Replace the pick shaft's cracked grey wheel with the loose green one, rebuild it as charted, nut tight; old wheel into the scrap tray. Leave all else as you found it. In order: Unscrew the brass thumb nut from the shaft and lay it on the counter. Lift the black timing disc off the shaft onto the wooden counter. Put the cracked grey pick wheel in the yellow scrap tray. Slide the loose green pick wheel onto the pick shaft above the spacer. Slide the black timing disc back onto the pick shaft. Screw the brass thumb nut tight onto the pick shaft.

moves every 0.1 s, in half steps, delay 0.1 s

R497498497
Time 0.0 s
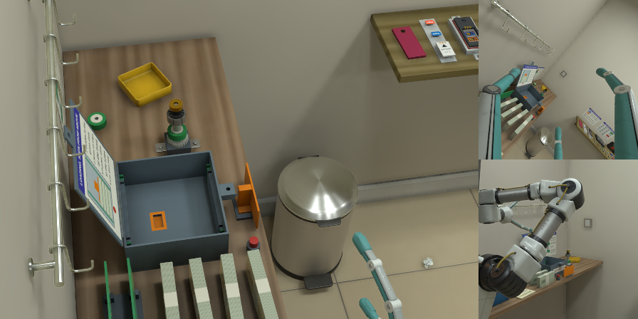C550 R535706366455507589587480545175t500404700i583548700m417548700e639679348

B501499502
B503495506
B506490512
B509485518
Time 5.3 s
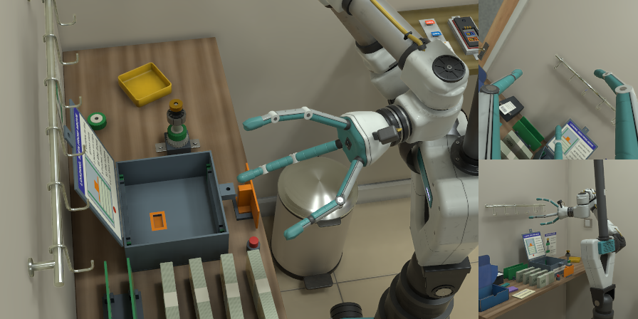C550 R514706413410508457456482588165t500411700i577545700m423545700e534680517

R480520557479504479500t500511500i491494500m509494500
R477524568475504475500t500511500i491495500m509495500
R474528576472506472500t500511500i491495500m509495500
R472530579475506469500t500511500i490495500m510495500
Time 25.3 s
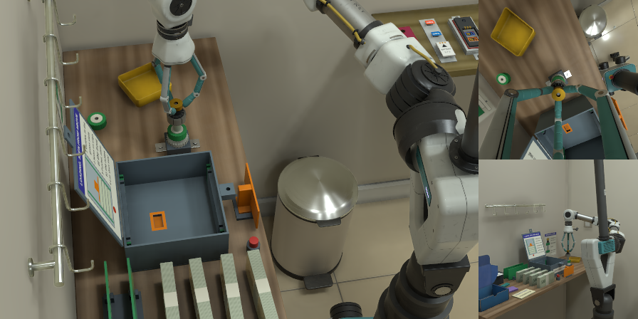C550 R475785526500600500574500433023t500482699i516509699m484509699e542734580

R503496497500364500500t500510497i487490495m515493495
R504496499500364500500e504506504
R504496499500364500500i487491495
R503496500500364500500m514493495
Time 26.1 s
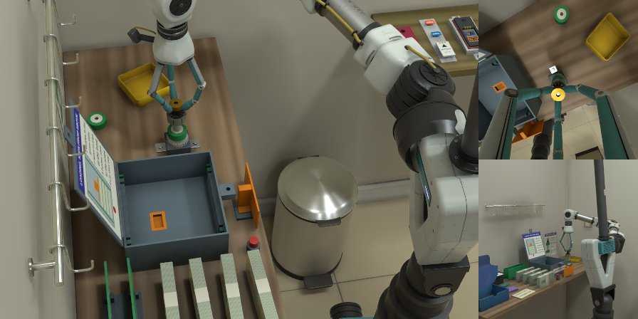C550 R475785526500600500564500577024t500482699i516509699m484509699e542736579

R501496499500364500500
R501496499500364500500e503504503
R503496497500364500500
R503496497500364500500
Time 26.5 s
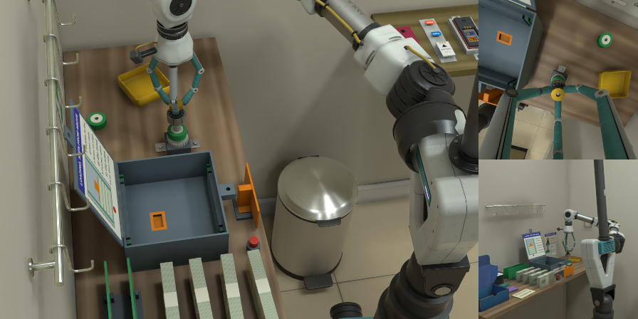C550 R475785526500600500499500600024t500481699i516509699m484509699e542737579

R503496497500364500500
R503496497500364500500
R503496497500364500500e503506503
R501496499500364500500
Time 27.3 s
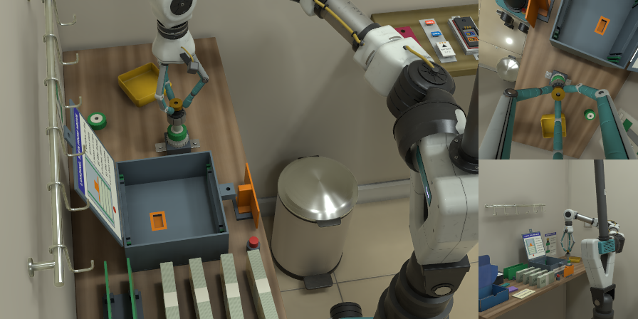C550 R475785526500600500400500493026t500480699i517509699m483509699e541738580

Rt500498500i501501500m499501500
hold
Rt500499500
Ri501501500m499501500
R501498499500504500500t500498500i503502500m497502500
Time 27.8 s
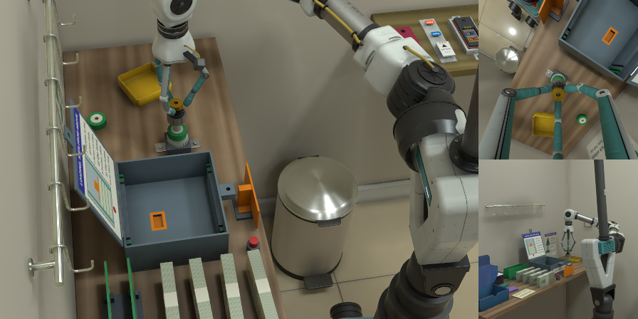C550 R475785526500600500402500480030t500478699i519510699m482510699e541739579

R501498499500526500500t500498501m497502500e506492503
R501498499500556500500t500498501m498502500
R504496499501590501500
R504496499500616500500
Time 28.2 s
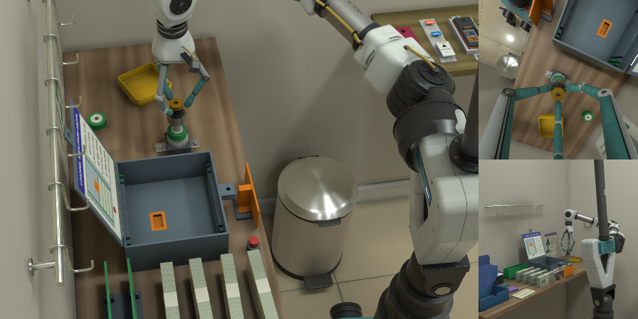C550 R475785526500600500400500500036t500476700i521512699m479512699e541737580

R503496497500630500500
R503498497500636500500
R503498497500636500500
R503498497500636500500e506494503
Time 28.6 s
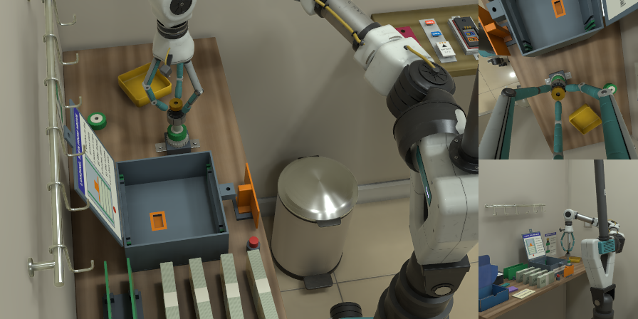C550 R475785526500600500427500568036t500476700i521512699m479512699e541737580

R501496499500636500500
R501496499501636501500
R503498497501636501500
R503498497501636501500
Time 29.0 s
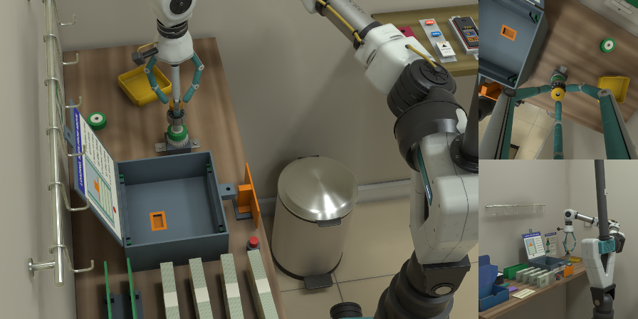C550 R475785526500600500499500600036t500476700i521512699m479512699e542736580

R503498497500636500500
R503496497500638500500e507494504
R503498497500638500500
R501496499501638501500
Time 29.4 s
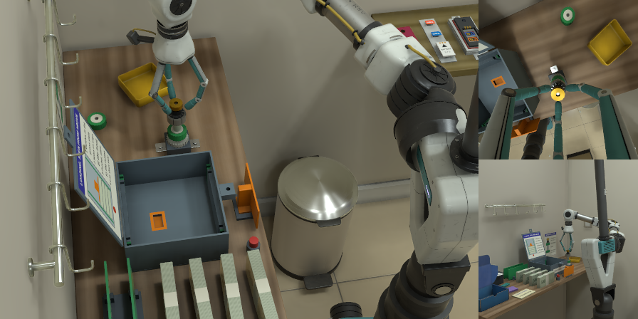C550 R475785526500600500572500570036t500476700i521512699m479512699e542736579

R501496499501636501500
R501496499500636503500
R503498497499636501500
R503498497499636501500
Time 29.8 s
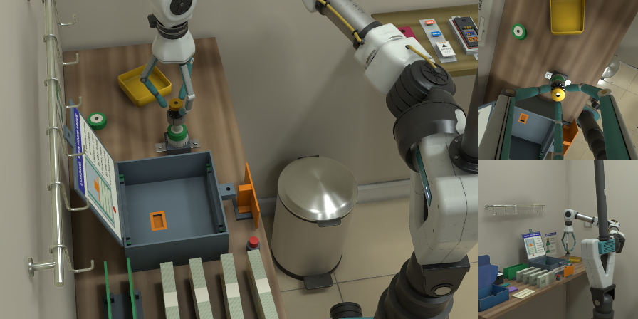C550 R475785526500600500600500496036t500476700i521512699m479512699e542735580

R503498497500636500500e504492501
R501498499500636500500
R503496497500638500500
R503498497500638500500
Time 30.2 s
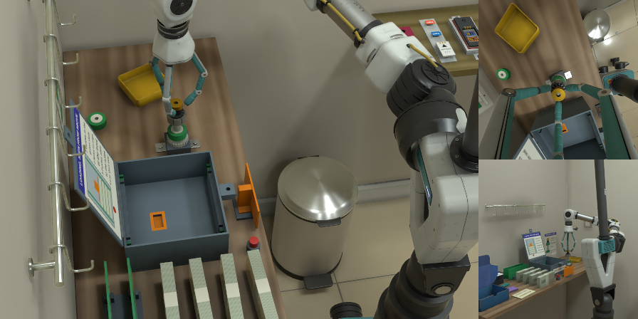C550 R475785526500600500566500425036t500476700i521512699m479512699e543734580

R501498499500638500500
R501498499500636500500e503494503
R503496497500636500500
R503496497500632500500t500503500i498499500m502499500
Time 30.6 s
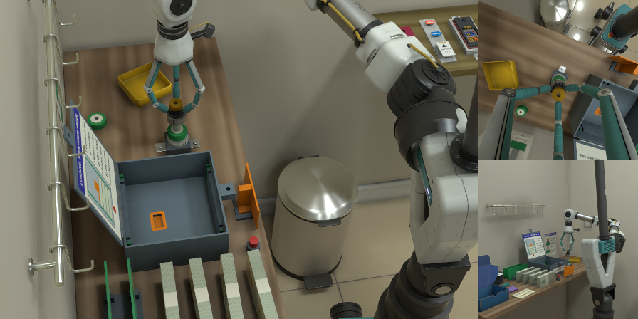C550 R475785526500600500501500400036t500476700i521512699m479512699e543734580

R503496497500608500500t500505500i496498500m504497500
R503498497500576500500t500505500i496498500
R501498499500542500500t500501500i499500500m501499500
R501498499t500505498i494497498m506497498
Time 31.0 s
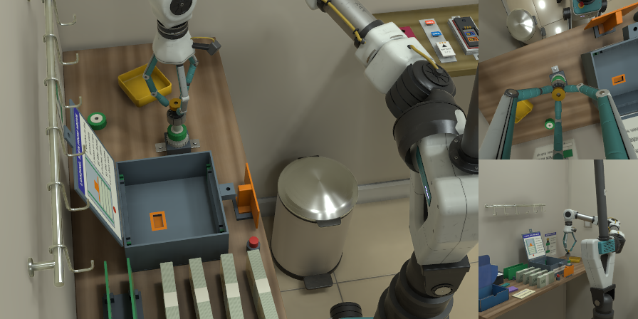C550 R475785526500600500436500423028t500480700i518510700m482510700e543733580

Rt500509497i489494496m511494496
Rt500508498i490494497m509495497
hold
R503496497500496500500
R503496497500472500500t500507498m509495497
R503496497500442500500
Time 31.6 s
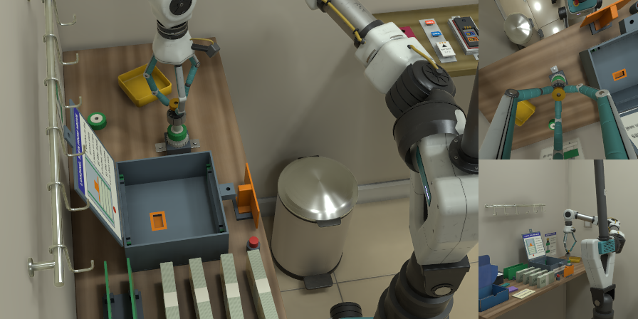C550 R475785526500600500433500426025t500482699i517510699m483509699e543733580

R501496499500406500500e503502503
R501496499500382500500
R503496497500366500500i491493497
R503496497500360500500
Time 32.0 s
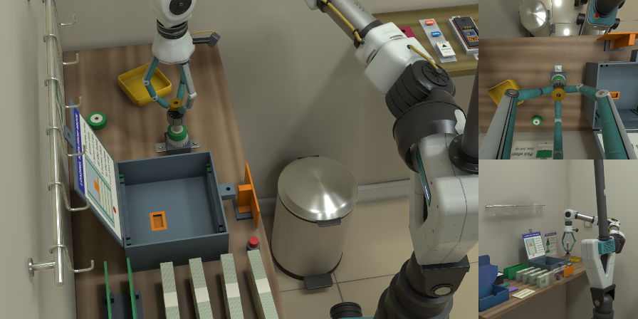C550 R475785526500600500473500404025t500482699i517510699m483509699e543733580

R503496497500360500500e503504503
R503496497500360500500
R503496497500360500500
R503496497500358500500i493494497m509496497
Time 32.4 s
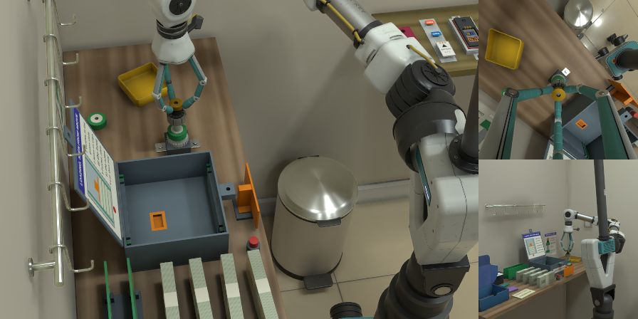C550 R475785526500600500552500415025t500482699i516510699m483509699e543734580

R503496497500358500500
R503496497500358500500
R503496497500360500500e503504503
R503496497500360500500
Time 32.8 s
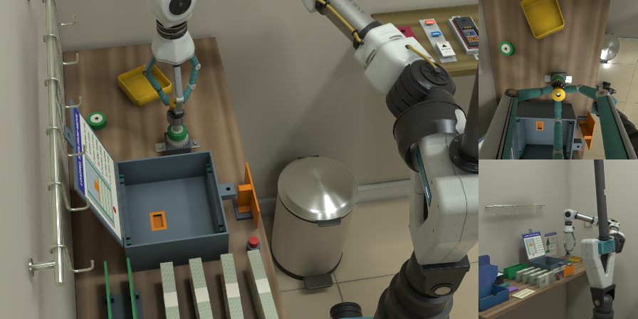C550 R475785526500600500598500482025t500482699i517510699m483509699e542735579

R503496497500360500500
R504496499500358500500
R504496499500358500500
R504496499500360500500e503504503
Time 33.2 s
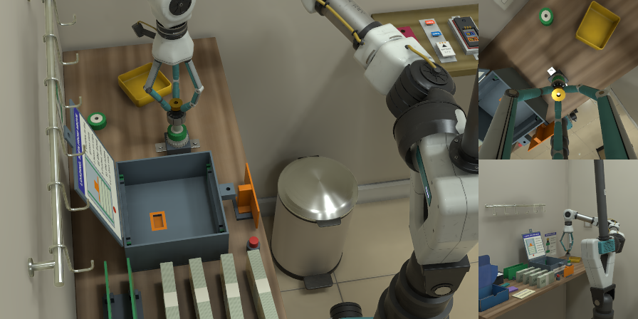C550 R475785526500600500580500560025t500482699i517510699m483509699e542736579

R504496499500360500500
R503496500500360500500
R503496500500358500500t500508498i490494497m510496498
R501496499500360500500e503504503
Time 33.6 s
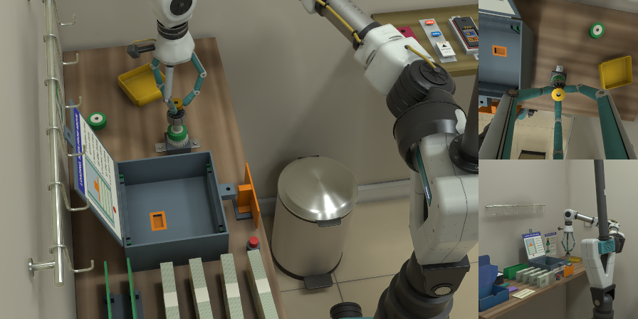C550 R475785526500600500509500600025t500482699i517510699m484509699e542736579

R501496499500360500500t500510497i489493496m511495496
R501496499500360500500i487492496m512494496
R501496499500358500500
R501496499500358500500
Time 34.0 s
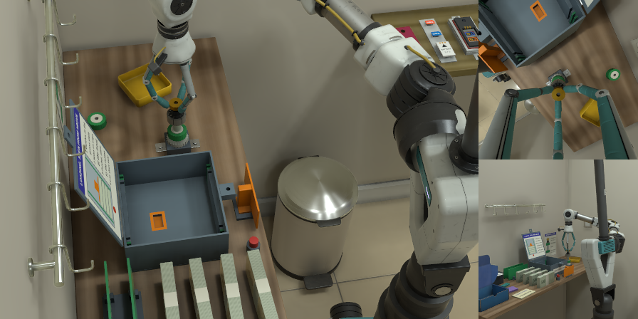C550 R475785526500600500432500574024t500482699i517509699m484509699e542737580

R501496499500358500500e503504503
R501496499500364500500t500508498i491494497m509496497
R501496499500390500500t500503499i497498499m503499499
R503496497500422500500t500499500i501500500m499500500
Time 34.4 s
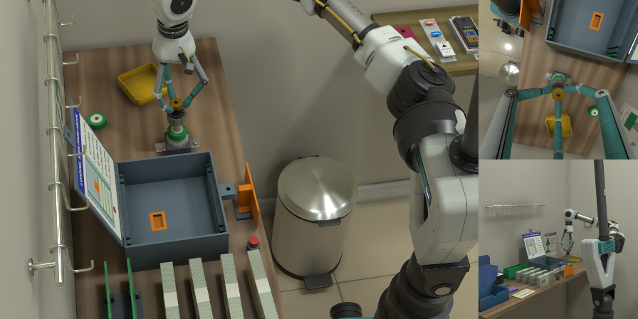C550 R475785526500600500400500509024t500482699i517509699m484509699e541738580

R503496497500456500500t500499500i501501500m499501500
Rt500498500i501501500m499501500
Rt500498500i501500500m499501500
Ri501500500
